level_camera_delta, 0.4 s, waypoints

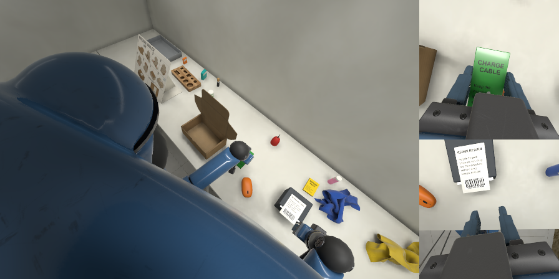R 345 702 -2, 17 97 20, 75 0 -66, 35. L 179 770 341, 29 91 29, 71 0 -70, 57. Base. Camera 890, 0 87 50, 100 0 0

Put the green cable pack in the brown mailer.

R500500500 L380500606499505501498 B500500500
